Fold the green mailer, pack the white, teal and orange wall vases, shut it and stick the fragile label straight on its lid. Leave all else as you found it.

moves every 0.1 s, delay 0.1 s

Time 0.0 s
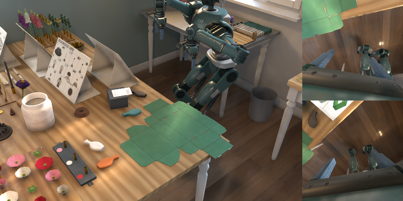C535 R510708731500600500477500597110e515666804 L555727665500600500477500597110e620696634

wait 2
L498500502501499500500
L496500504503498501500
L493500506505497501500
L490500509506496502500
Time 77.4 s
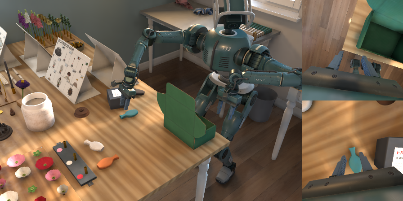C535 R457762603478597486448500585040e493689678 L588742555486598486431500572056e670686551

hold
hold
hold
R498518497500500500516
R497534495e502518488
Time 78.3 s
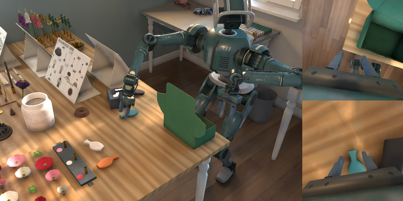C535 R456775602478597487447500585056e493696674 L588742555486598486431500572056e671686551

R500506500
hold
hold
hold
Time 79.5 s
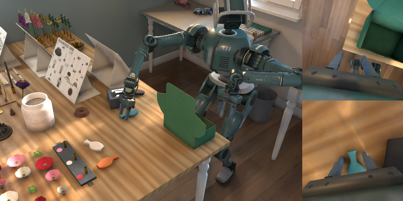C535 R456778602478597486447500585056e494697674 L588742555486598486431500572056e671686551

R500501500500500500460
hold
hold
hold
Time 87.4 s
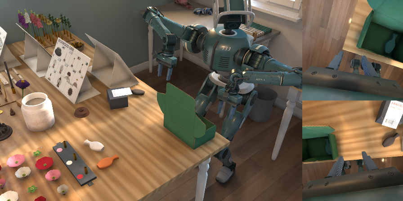C535 R513724621487598486430501572056e497662699 L588742555486598486431500572056e671685551

hold
hold
hold
R500483500497500504500e506489506 L488497519501500499500
R500466500493500508500e510483512 L475494538502500499500
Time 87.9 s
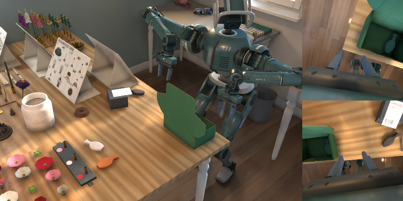C535 R513724621486598486431500572056e497662699 L588742555486598486431500572056e671685551

R499459500491500509500e510483515 L470492546502500498500
R499463500492500508500e509487513 L470492545502500498500
R500477500 L470492545502500498500
L473493542502500498500
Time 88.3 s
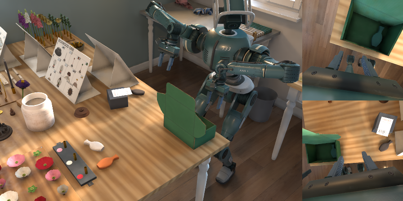C535 R513708621474593475431500572056e502656704 L575739575489599489431500572056e652675549

R500500500500500500500 L483496527
L494499509
R501500499
hold
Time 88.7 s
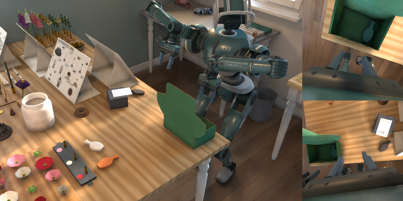C535 R513707621474593475431500572056e502655705 L569737585490599490431501572056e638671551

hold
hold
hold
B500502500
B501505500
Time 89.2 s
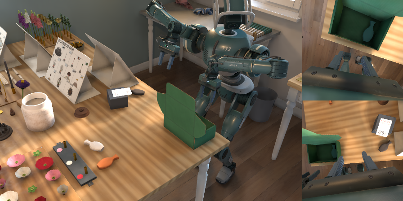C535 R513707621474593475431500572056e502655705 L569737585490599490431500572056e638671551

B502508500
B502510500
B502513500
B503515500
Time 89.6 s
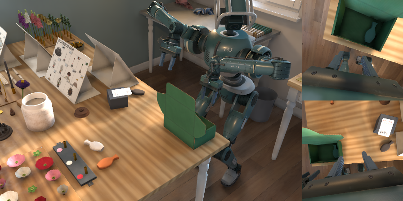C535 R515707617474593475431500572056e504655702 L571737581490599490431500572056e640671548

B504517499
B504520499
B504523499
B505525500
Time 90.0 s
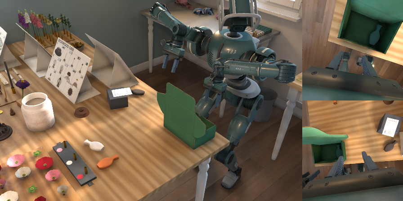C535 R520707611474593475431500572056e508655696 L575737575490599490431500572056e643671542

B505526500
B505528500
B506530499
B507532499
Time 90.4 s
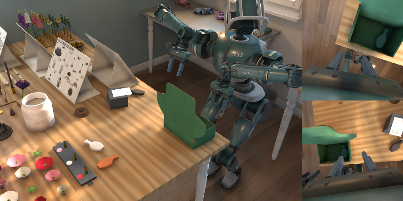C535 R527707600474593475431500572056e516655684 L583737563490599490431500572056e651671529

B507534499
B506534499
B507536499
B507537499
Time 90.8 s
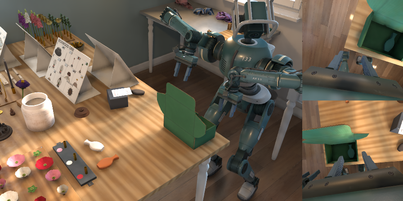C535 R534707588474593475431500573056e522655674 L590737552490599490431500573056e657671519

B508538500
B508538500
B508539499
B507540499
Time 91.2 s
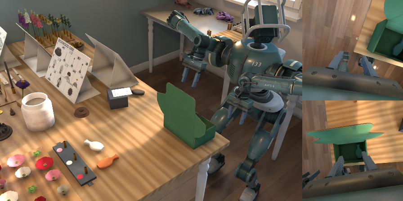C535 R543707574473593475431500573056e531655660 L599737538490599490431500573056e666671505

B508540499
B508541499
B508540499
B508540499
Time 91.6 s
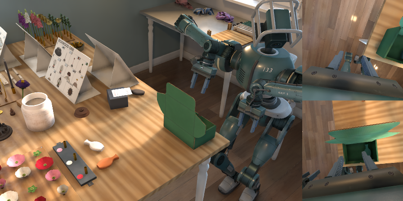C535 R552707559473593475431500573056e541655645 L608737523490599490432500573056e675671490

B508539499
B507539499
B507538499
B507537499
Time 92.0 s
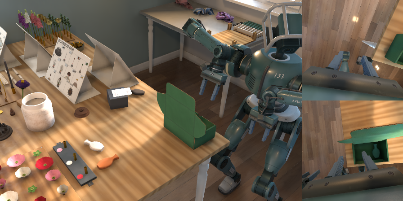C535 R561707545473593475432500573056e550655631 L617737508490599490432500573056e684671475

B507536500
B507535500
B507533499
B507532499
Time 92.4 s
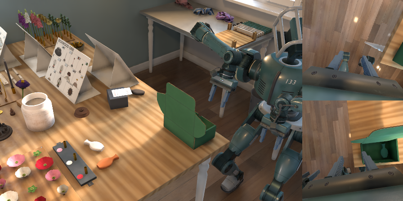C535 R570707532473593475432500573056e559655618 L625737495490599490432500573056e692671462

B506530499
B505529500
B505527500
B505524499
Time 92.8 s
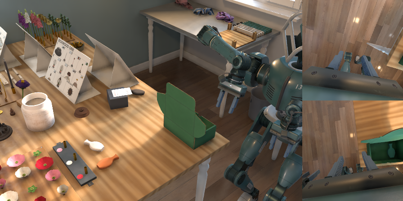C535 R577707521473593475432500573056e566655606 L632737484490599490432500573056e699671450

B505522499
B504520500
B503518500
B503515499
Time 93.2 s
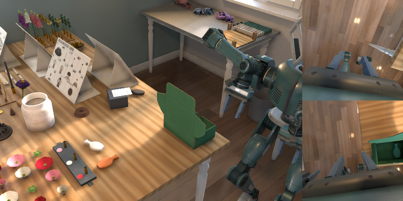C535 R582707513473593476432500573056e571655598 L637737475490599490432500573056e704671441

B503512499
B502510500
B501508500
B501505500
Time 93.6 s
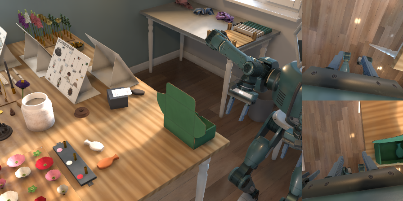C535 R584707508473593476432500573056e574655593 L639737471490599490432500573056e707671436

hold
hold
hold
hold
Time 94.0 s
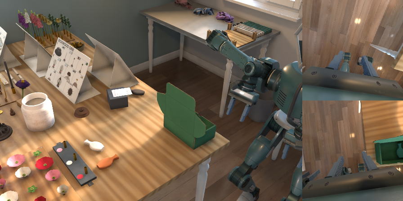C535 R585707508473593475432500573056e575655592 L640737470490599490432500574056e708671435

R500500500
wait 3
B504502496
B509505490
B515508484
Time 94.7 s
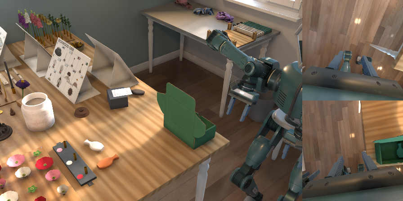C535 R584707508473593475432500574056e575655592 L639737470490599490432500574056e707671435

B521511479
B527514473
B531517468
B536520463
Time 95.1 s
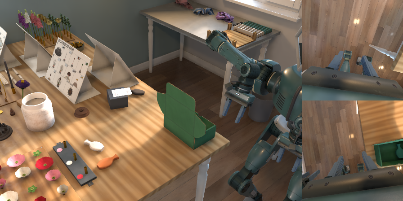C535 R578707505472593477437500578056e574655590 L631737464489599491437500578056e696671424

B541522458
B546523453
B550525449
B553527446
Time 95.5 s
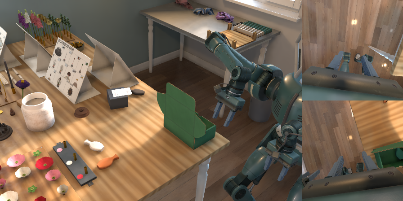C535 R563707500469593482449500586056e571655583 L609737452488599493449500586056e664671400

B556528443
B559529439
B562530437
B564531436
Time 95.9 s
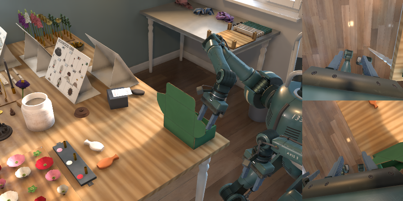C535 R547707497466593487463500593056e568655579 L585737442487599495463500593056e636671385

B565532435
B564532434
B565532433
B565532434
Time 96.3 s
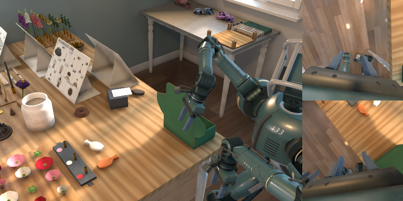C535 R525707496464593494482500598056e562655573 L552737435487599497482500598056e590671369

B564532435
B562531437
B560530438
B558529440
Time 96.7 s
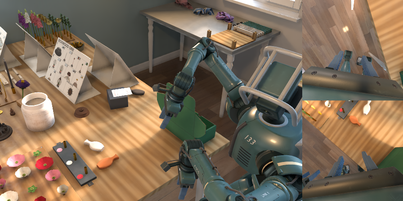C535 R504707501464593501502500600056e555655568 L518737436486599500502500600056e543671363

B555527445
B551526448
B548524451
B543522456
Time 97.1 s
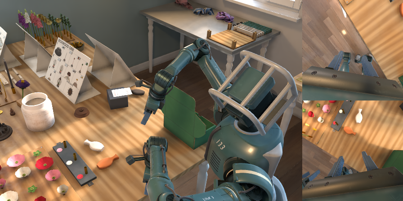C535 R485707509465593508521500598056e547655565 L486737442487599503521500598056e492671367

B539520460
B533518465
B529516470
B523513476
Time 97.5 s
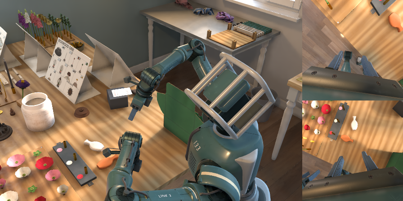C535 R475707515466593511531500595056e544655564 L469737449487599504531500595056e472671372

B517509482
B512506488
B506503494
hold
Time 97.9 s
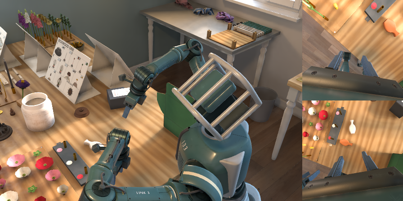C535 R470707519466593513537500593056e541655564 L460737453487599505537500593056e458671376

hold
R479505505
R457511511
R449514512500501499500
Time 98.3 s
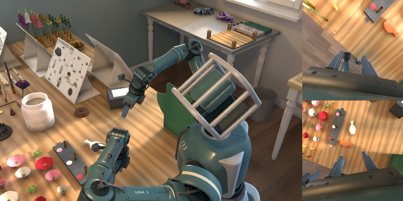C535 R463709520466593513537500593056e536657562 L460737453487599505537500593056e458671376

R450513510499503498500e466508484
R449512507498507497500e462508477
R449513505497509495500e459513473
R455520508498508495500e463518476
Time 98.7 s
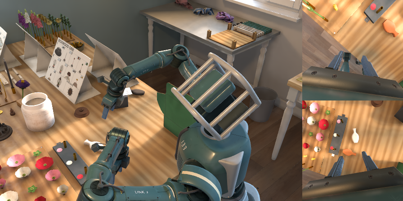C535 R444714524471595514542500591056e524660556 L460737453487599505537500593056e457671376

R461529513498506497500e469522482
R471537518499504499500
R479542521
R482545523
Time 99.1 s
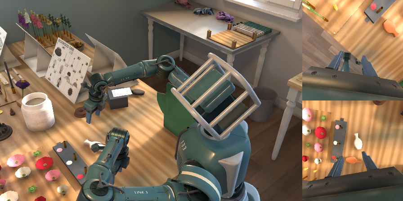C535 R428725529478597513550500586056e510669549 L460737453487599505537500593056e457671376

R483547524
R483546523
R483544522
R483544522
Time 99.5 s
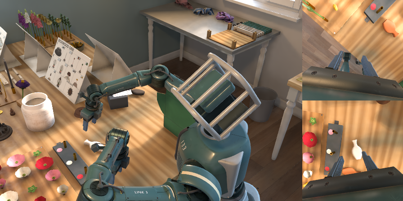C535 R421745540478597513551500586056e505682549 L460737453487599505537500593056e457671376

R485540520
R491526513
R496511505
R499502501
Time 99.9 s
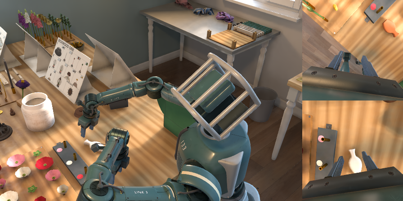C535 R415761548478597513550500586056e500694546 L460737453487599505537500593056e457671376

hold
hold
hold
R502517497500499500500
R504533494500498500500
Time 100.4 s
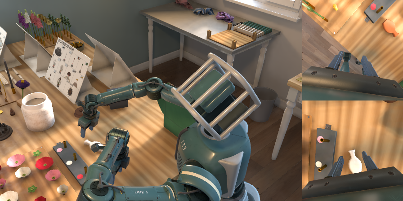C535 R415762548477597513550500586056e500694546 L460737453487599505537500593056e457671376

R504536495
R501527498
R500518500
R500511500
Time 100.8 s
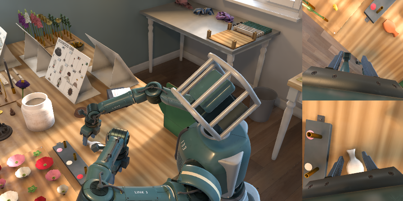C535 R416775546477597513549500587056e500701546 L460737453487599505537500593056e457671376

R500505500
hold
hold
R500500500500499500460
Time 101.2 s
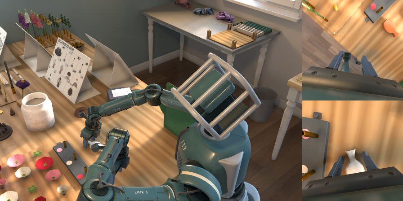C535 R416778546477596513549500587056e500703545 L460737453487599505537500593056e457671376

R500500500500499500460
R500500500500500500460
R500501500500500500468
hold
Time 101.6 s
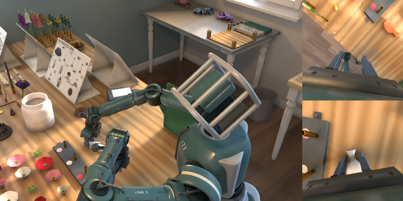C535 R416778546477596513548500588030e500703545 L460737453487599505537500593056e457671376

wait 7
R500501500
R500502500
R500499500
R501494500
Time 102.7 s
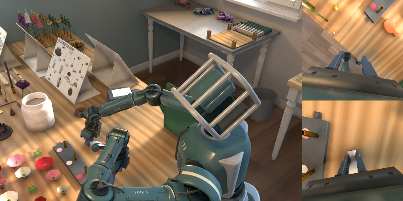C535 R416778546477596513548500588021e500703545 L460737453487599505537500593056e457671376

R500478500
R500458500e502474504
R500446500e504469504
R500445500e505471502
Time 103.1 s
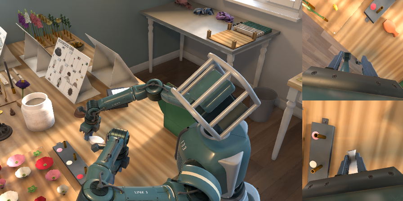C535 R416766546477596513548500588021e501697547 L460737453487599505537500593056e457671376

R500457500e503478500
R500478500
R500494500
R500499500
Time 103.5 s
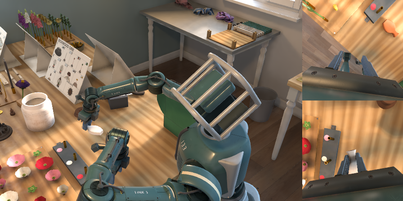C535 R416751546477596513548500588021e502688547 L460737453487599505537500593056e457671376

hold
hold
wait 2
R505482490
R511464479499499499500
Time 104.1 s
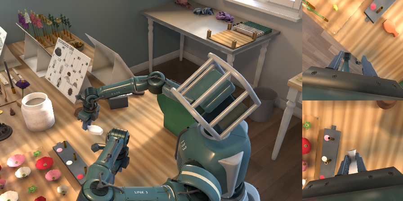C535 R416751546477596513548500588021e502687547 L460737453487599505537500593056e457671376

R516458475
R520463475500499499500
R530472478500498499500
R541481482499497498500
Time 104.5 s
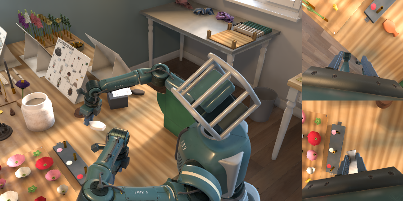C535 R422735536477597512547500588021e507677549 L460737453487599505537500593056e457671376

R546488485e529479520
R547491485499498498500
R549492484499497498500
R549492485499497498500
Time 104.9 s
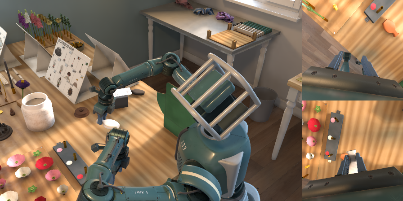C535 R441729529478597511544500590021e519667557 L460737453487599505537500593056e457671376

R548492486499497498500
R548492485499498498500e526489511
R548493484500498498500e525489509
R548495483500498498500e523491508
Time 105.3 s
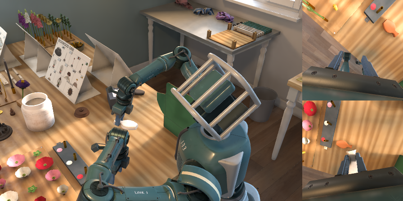C535 R461725522479597509540500592021e531663564 L460737453487599505537500593056e457671376

R547496483499498498500e521493507
R544497483e519494505
R529498489
R510500496
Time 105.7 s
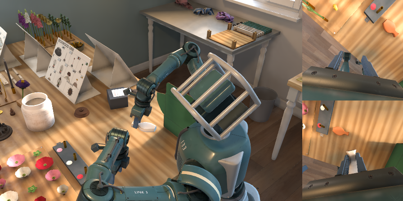C535 R481723515480598508537500593021e540659567 L460737453487599505537500593056e457671376

hold
R499500500
hold
R500500500500499500500
